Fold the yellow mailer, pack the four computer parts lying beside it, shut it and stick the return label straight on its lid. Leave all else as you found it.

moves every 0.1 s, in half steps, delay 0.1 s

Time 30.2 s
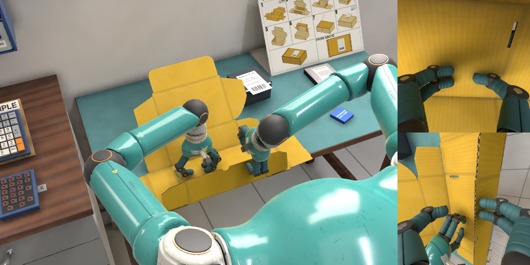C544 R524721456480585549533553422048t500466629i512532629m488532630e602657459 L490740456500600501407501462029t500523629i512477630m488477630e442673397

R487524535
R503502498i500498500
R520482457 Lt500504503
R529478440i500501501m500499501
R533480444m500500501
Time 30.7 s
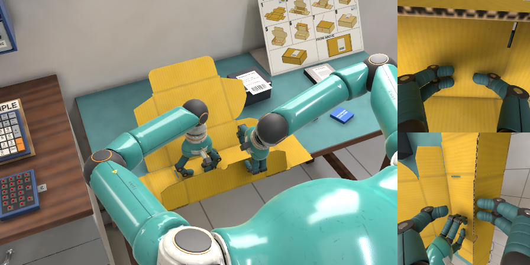C544 R525720454480585549532553422045t500466629i512529629m488529629e602657459 L490740456500600501407501462029t500523629i512477630m488477630e442673397

R541456461i500502501m500501501 Lm500493504
R543436477i500502501
R528454491m500502500
R510486500 Lt500504503i500493504
Ri500501500m500502500
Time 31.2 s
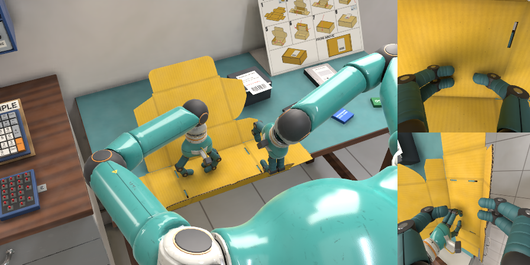C544 R534709446480585549532553422047t500466629i512531631m488530630e607650458 L490740456500600501407501462029t500523629i512477630m488477630e442673397

Lt500505504m500492504
Li500493505
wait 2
R498504501 Lt500505503
hold
Li500492504
hold
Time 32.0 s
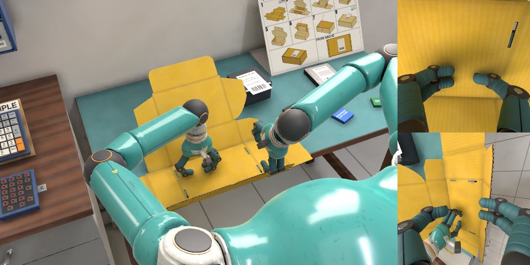C544 R534709446480585549532553422048t500466629i512532631m488532630e607650458 L490740456500600501407501462029t500524629i512478630m488477630e442673397

hold
R508502501479528512500 Lt500505503
R517504499457554523500 Li500491504
R520506500449564529500
R522506498449564529500e572508485 Li500491505
R522506498451564528500
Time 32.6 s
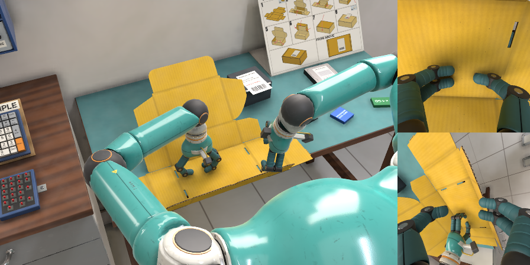C544 R537710445480593530491529405048t500466629i512532631m488532630e616652457 L490740456500600502407501462029t500524629i512478630m488477630e442673397

R520506497449562529500
R522506498449562529500 Lt500506504i500490505
R522506498449562529500
R525510496445568530500
R528512496442572533500
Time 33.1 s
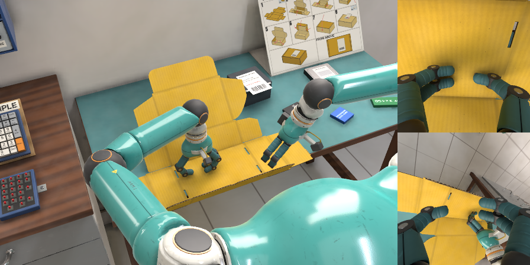C544 R543712442462592502437475427048t500466629i512532631m488532630e637655449 L490740456500600502407501462030t500524629i512478630m488477630e442673397

R526516498443568531500
R522520498452560527500e564488448
R513526500465544520500e539492465
R507532502479526512500 Li500489505
R501554507489512506500
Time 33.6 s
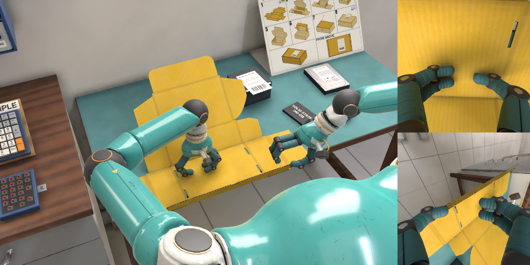C544 R548717441438578491423438485048t500466629i512532631m488532630e656653436 L490740456500600502407501462030t500524629i512478630m488477630e443673397

R495568514
R489540534500496500500
R482502555500492500500
R470482556500488500500
R463476547500484500500 Lm500492505
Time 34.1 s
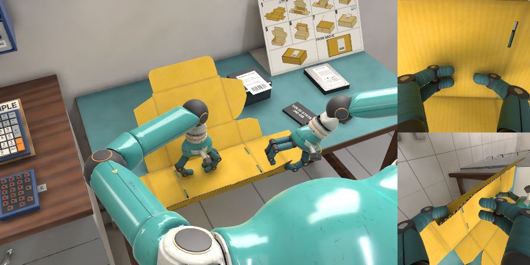C544 R546725449437577488424436487048t500466629i512532631m488532630e653660438 L490740456500600501407501463030t500524629i512477630m488477630e443673397

R452476532500482500500
R441480518503482500500t500502500e445514537 Li500489505
R436488502503484500500e440514537
R436494489500486500500e443516531
R443502476500490500500
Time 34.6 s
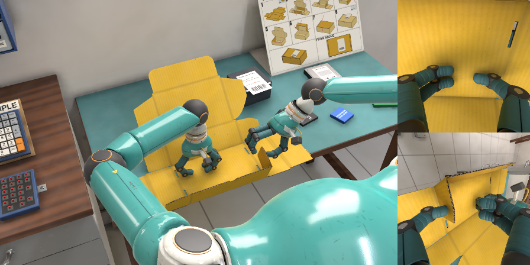C544 R531720454440577479427436475048t500466630i512532631m488532630e640665447 L490740456500600502407501463030t500524629i512477630m488477631e442673397

R450510465500492500500
R461514457500494500500
R475516461t500501500
R506500508
R534480560498504501500
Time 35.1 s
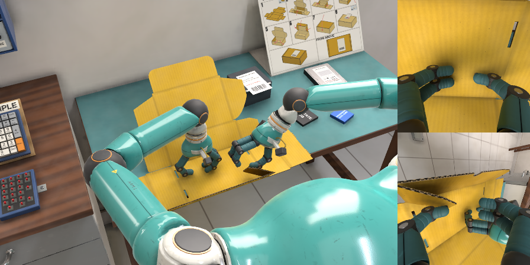C544 R521722444441577476429436470047t500468629i512532631m488532630e630669452 L490740456500600502407501463030t500524630i512476630m488477631e442673397

R546470586498506501500 Lt500506503m500492504
R546474588t500499500 Li500490505
R540488591500494500500e506492498
R535508594500486500500
R529524596500478500500 Lt500505503i500491505
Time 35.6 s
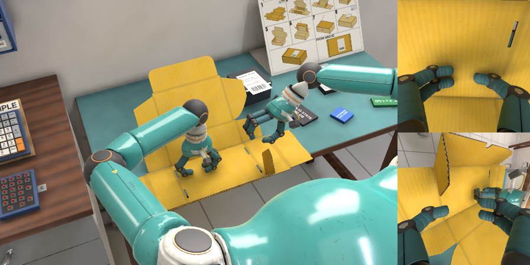C544 R533716467441577475430436470047t500467629i512532631m488532630e636666450 L490740456501600502407501463031t500525629i512476630m488477631e442673397

R525534594502474499500
R523538591502472499500
R519538587500474500500 Li500491506
R503536576500482500500
R486536564502492499500
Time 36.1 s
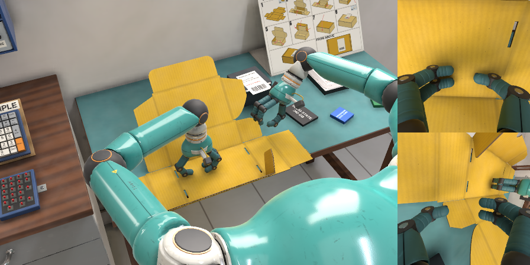C544 R540725490448576461439435455048t500467629i512532631m488532630e620674455 L490740456501600502407501463031t500525629i512476631m488477631e442673397

R474536555 Lt500504502
R460524526
R444510493e461498502
R453494476e504492502 Lt500503502
R471480469502506499500
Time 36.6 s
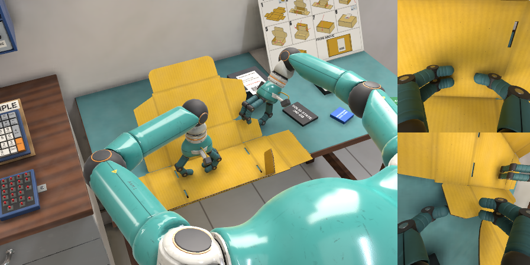C544 R530730496449576461440435453048t500467629i512532631m488532630e600676457 L490740456501600502407501463031t500525629i512476631m488477631e442673397

R487470464499512498500 Li500492505
R491458459500516500500
R483462455500518500500 Lt500502502
R471468456498518501500
R457478460498516501500
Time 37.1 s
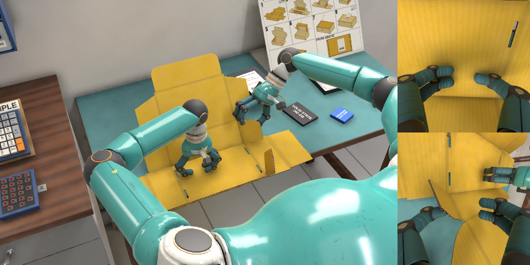C544 R526721485445577468433436461049t500466630i512532631m488532630e614672456 L490740456501600502407501463031t500525629i512476631m488477631e442673397

R447488468498514501500t500502500 Lt500501502
R440502478500512500500e474496505
R437512491500508500500e459500506
R440522501500506500500t500502499e451508505
R453528508
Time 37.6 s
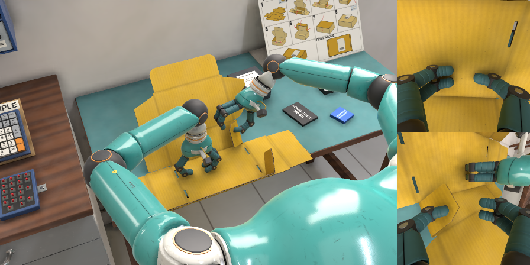C544 R510720479441577475430436469048t500467630i512532631m488532630e611671457 L490740456501600502407501463031t500525629i512476631m488477631e442673397

R502502503500500500500 Lt500501501
R558474493498496501500 Li500493505
R587458485498496501500
R591458477500496500500t500499501
R587470475500502497500e590466479 Lt500500501
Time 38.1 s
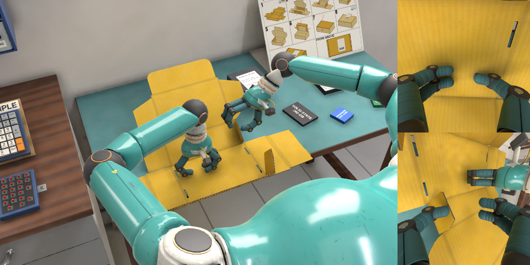C544 R520715477441577474430436468046t500468629i512532631m488532630e617670456 L490740456501600502407501463031t500525629i512476631m488476631e442673397

R591488480501510494500e589464471 Li500494505
R592510485499520493500 Lm500493504
R596524486500528490500
R599532487500532487500
R597534488503532488500
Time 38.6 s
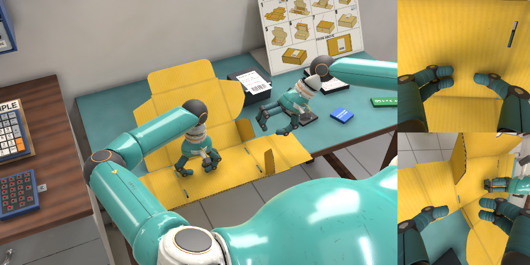C544 R545715471443581485422441480047t500467630i512532631m488532630e642661447 L490740456501600502407501463031t500525629i512476631m488476631e442673397

R593540489503528490500
R589546491501522492500 Li500495505
R582554495499512496500
R572558498499504498500 Lt500499500m500494503
R544540501
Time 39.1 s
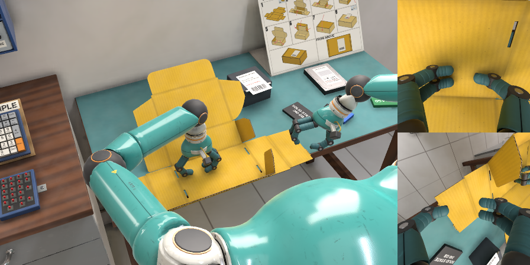C544 R570728468447585497415447496047t500467630i512532631m488532630e659654432 L490740456501600502407502463031t500525629i512476631m488476631e442673397

R517516502
Li500495505
Lm500494504
R497504502
R496526501
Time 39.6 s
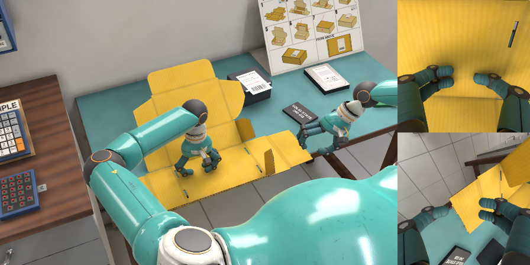C544 R574731468447585497415447496047t500467630i512532631m488532630e661653430 L490740456501600502407502463030t500524629i512476630m488477630e442673397

R494548499e490520513
R488550497e485524517 Li500495505
R479540499e483526518
R465524497
R453506498
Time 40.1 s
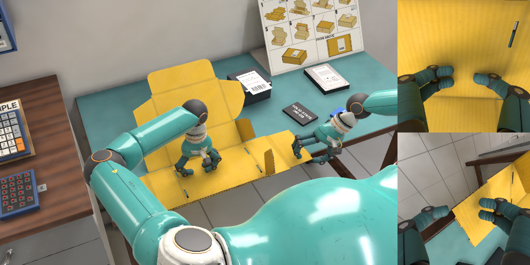C544 R570741467447585497415447496047t500467630i512532631m488532630e659658433 L490740456501600502407502463030t500524629i512477630m488477630e442673397

R464472503499492506500
R484444502499484511500
R488428501498478514500
R483428498496474518500
R475432497495470519500 Li500495505
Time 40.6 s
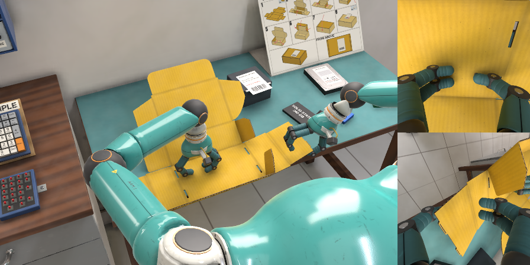C544 R563729466441580489421440485048t500467630i512532631m488532630e657659435 L490740456501600502407502463030t500524629i512477630m488477630e442673397

R469434496493470521500 Lt500500501
R462436497493476521500t500500499e481504518
R456440496492484519500
R451444495492492519500t500501499
R446452496492498519500
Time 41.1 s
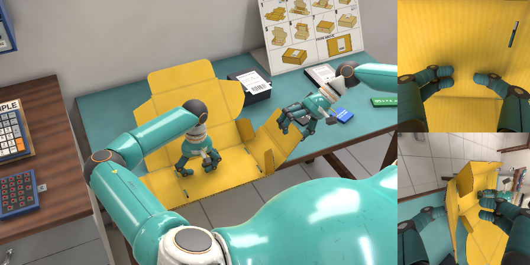C544 R553711464432567471438426474049t500466629i512532631m488532630e654659438 L490740456501600502407502463030t500524629i512477630m488477630e442673397

R439458494492500519500
R437466493492500519500
R434476490491500517500e469522522
R433484489492500516500e469522522
R432494484494500512500t500501500e466522521
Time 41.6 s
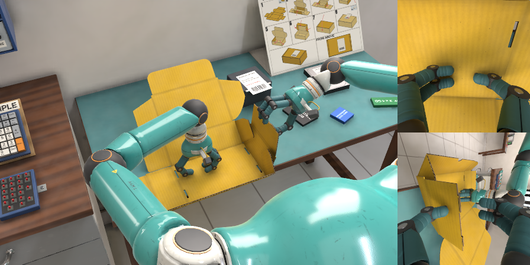C544 R536701461422552466452415480048t500466629i512532631m488532630e647664443 L490740456501600502407502463030t500524629i512477630m488477630e442673397

R433502479496502508500
R438508479
R443516478
R447520480t500501501 Lt500500501
R454520483
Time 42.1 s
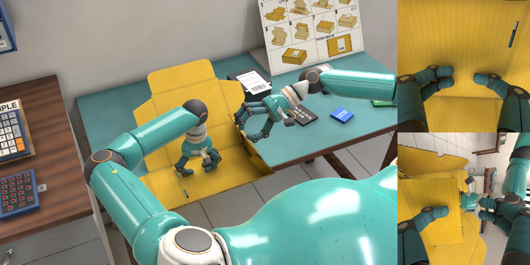C544 R520702456419548466456412482047t500467629i512532631m488532630e637669448 L490740456501600502407502463030t500524629i512477630m488477631e442673397

R496506501
R542486521t500500501e533482487
R557468532502500493500
R546454530507498482500t500499502
R524438527513498467500t500499501
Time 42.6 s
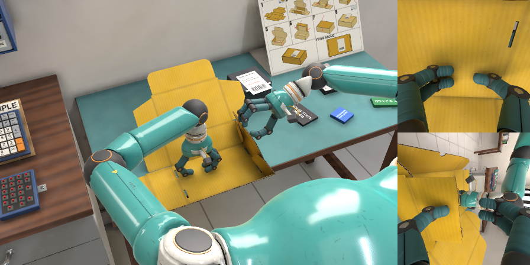C544 R525698458421551467453414480047t500468630i512532631m488532630e639667448 L490740456501600502407501463030t500524629i512477630m488477631e442673397

R508430524518498458500t500499501
R501450517514500469500
R499484508t500500499
hold
R501500504500500500500
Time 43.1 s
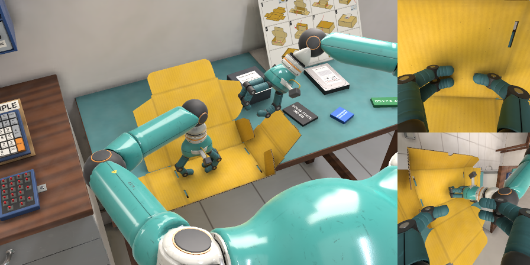C544 R527687462435571473435430473048t500467631i512532631m488532630e634653450 L490740456501600502407502463030t500524629i512477631m488477631e442673397

Rt500500499
hold
Rt500504500i500495500m500495500 L499502496t500510501i500485504m500483503
Rt500504500 L500458497t500512502i500483504m500481503
R486512501507500482500i500495500m500495500 L504416499t500509500i500483502m500483501
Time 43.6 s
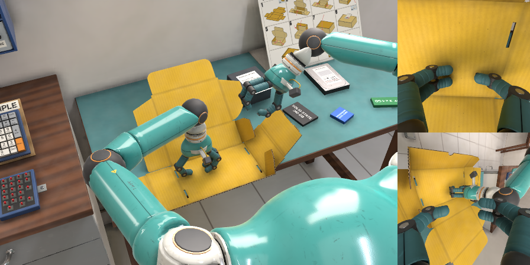C544 R527687462435571473435430473044t500469630i512530631m488530630e634653450 L490739455501600500407501463042t500529630i512470633m488469633e442673397

R464532503519500452500t500506500i500495500m500495500e408462531 L504392502t500503500i500498498m500499498
R448550505529500432500i500496500m500496500e363448535 L500404490500498497500t500499499i500505496m500506497
R443558508532500427500i500497500m500497500 L495422474504494489500i500507497m500508498
R452564507528500435500t500501498i500497499m500498499 L490454447511490479500
R464574503524500449500t500501500i500499500m500499500 L486484420517488469500
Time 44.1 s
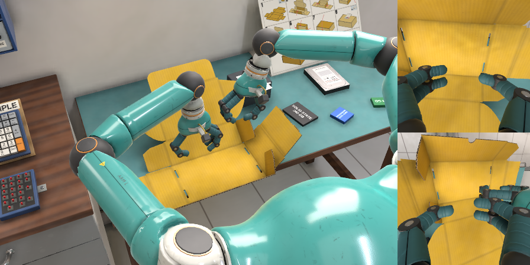C544 R517698464477597490411475463031t500475630i512524631m488524630e609644457 L490714452506600504409507460050t500533630i512466631m488466631e438661395

R476584501517502464500t500501499i500497499m500497499 L482500402521484461500e398516369
R486594501510502480500t500505498i500494498m500494498 L481508393523482457500
R494600499t500500501i500501500m500500501 L479512392524482456500
R502608499t500499501e488554504 L481514391523482454500
R502598499e491546502 L485520405521484461500
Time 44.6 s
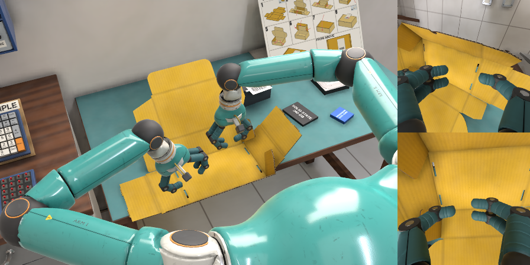C544 R513723465500600499407500462026t500478629i512521630m488521630e587651457 L485714425538588528426547453048t500533630i512468631m488467631e414664359

R499578498 L487536434516490472500
R500564500m500501500 L490554465509494483500
R500554500 L494572492
R501538502 L491556517500502497500
Ri500500501 L478514540499506498500
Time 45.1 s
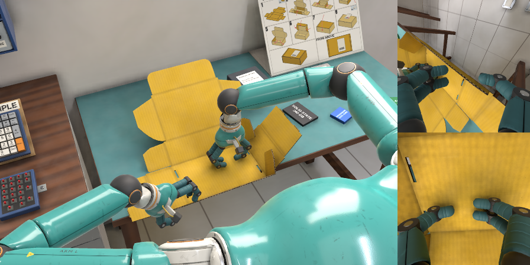C544 R513740465500600500407500462029t500476628i512523629m488522629e585661457 L483727414551577539439564454048t500533630i512468631m488467631e409663332

Rt500500502 L476484554498510501500
Rm500502502 L488470557500514500500
Ri500501502 L504470555500516500500e506512554
Rt500500503i500501503m500502503 L522472554500518500500e509516564
Rm500503503 L535478549500518500500t500499500e514518570
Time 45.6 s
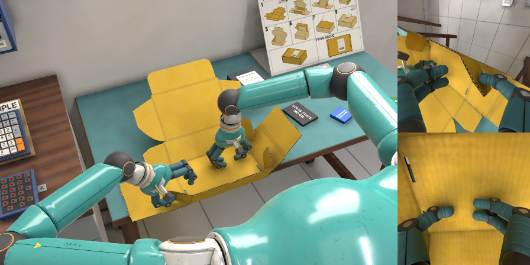C544 R513740465499600500407500462029t500476628i512522629m488522629e585662457 L480722427556576533434565461049t500534630i512468631m488467631e410668342

L547486542500516500500
R503522500t500500503 L556496530500512500500
Ri500502503m500504503 L559506517500508500500
Rt500500503 L558514506500506500500
Rt500500504 L555520496500504500500t500498500
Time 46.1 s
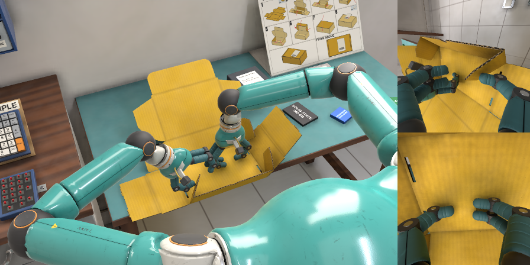C544 R513740465499600500407499462029t500476629i512523630m488522630e585662457 L495720434559576526430564469049t500534630i512468631m488467631e414673359

Rm500504504 L518510497
Rm500505504 L457486510500496500500
Ri500502503 L413470522500494500500
L401466526500496500500t500501500
L406480532508496504500
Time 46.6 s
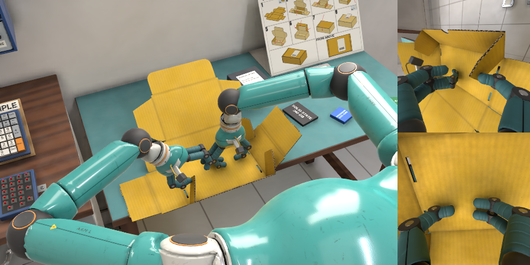C544 R513740465499600500407500462029t500477629i512523630m488522630e585662457 L488718436558577527430564468047t500532630i512468631m488467631e414673358

Ri500502503m500505503 L412504543519496508500
Rt500499503 L417524549528498514500e495500481
Rt500498503 L419538552536498520500
Rm500506503 L423544554539496521500
L424546556539496521500
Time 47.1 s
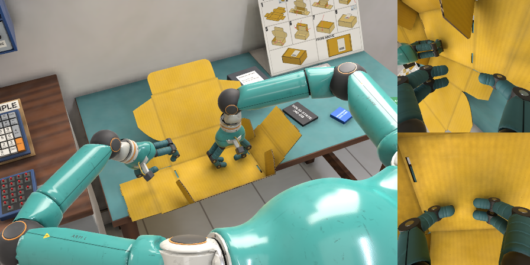C544 R513740465499600500407499462029t500477629i512523631m488522631e585661457 L465721448549574546423562482048t500533630i512468631m488467631e412672352

L436548565533496517500
L453550577520498510500
L484540571508498504500
L526520550
Rt500498503m500507503 L546496523501496502500
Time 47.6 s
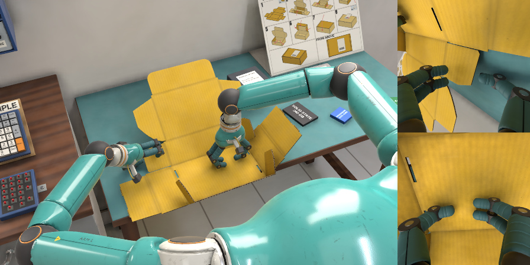C544 R513740465499600500407499462029t500476629i512523631m488522630e585661457 L454733466541568561418556492048t500533630i512468631m488467631e416683356

Ri500503503 L539476498500492500500e494474502
Rt500497504 L529462482493490498500
L531456481485492494500
L539460488477496490500
L546464497471502485500t500499499
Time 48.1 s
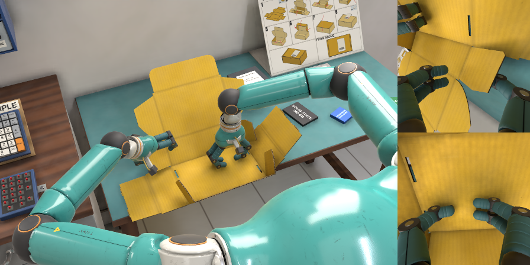C544 R513740465499600500407499462029t500476630i512523631m488523631e585661457 L464724464539571559420558483049t500534630i512468631m488467631e415677359

Rt500497503 L552474508467508483500
L556482517465514481500
R502524499499498498500 L555496526468516482500t500498499
L550508535474516482500
Rt500497503 L543518540482512486500
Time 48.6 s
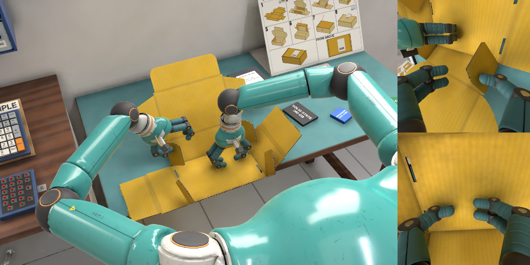C544 R513740465499600501408500462029t500476630i512522631m488523631e585661457 L479719466555577532427563473049t500534629i512468631m488467631e422676374

R503524500499500498500 L535526541489504493500t500498500
Ri500504502 L508514514498498501500
L473482468508496507500
L451460434513494507500t500500501e432468416
Ri500504503 L452454418513492507500t500501501
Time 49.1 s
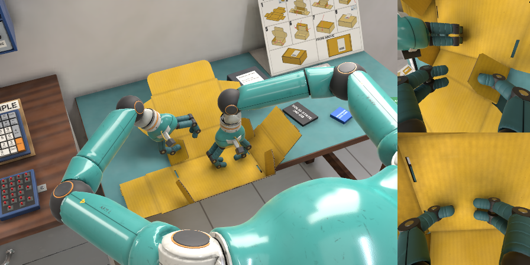C544 R513740465499600501407500462030t500476629i512523630m488524630e585661457 L480719466557577529428563472047t500532629i512468631m488467631e427678381

Rt500496504 L455464426502486503500
Rm500505504 L456482443484476495500t500501500
L453500463462466484500
L449510476448458475500
L447518483441452470500
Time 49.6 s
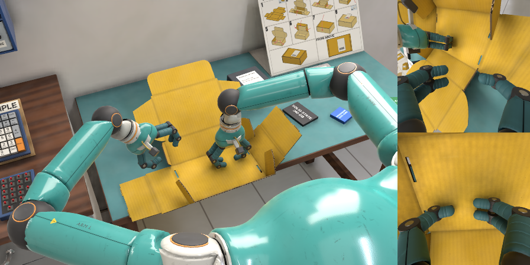C544 R513740465499600501407500462030t500476630i512523630m488523630e585661457 L468713450553579530440560448048t500533630i512468631m488467631e415670361

Rt500496503i500505503 L449520484440452471500
L449520484440452471500e502498509
L451520485440452471500e503502508
L448520485440452471500e505506509
Rt500496503 L447522483440452471500
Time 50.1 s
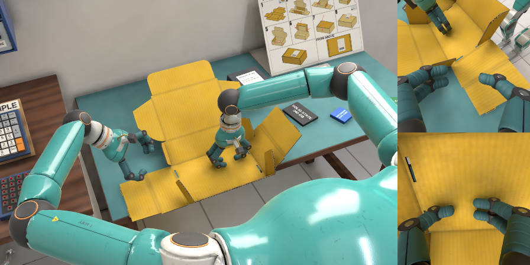C544 R513740465499600501407500462030t500476629i512523630m488523630e585661457 L454718444566574513488527404048t500533629i512468631m488467631e415670362

Rm500505504 L460518488453464478500
L482510496477482490500
Rt500496503 L496504501
Rm500505504
Ri500506503
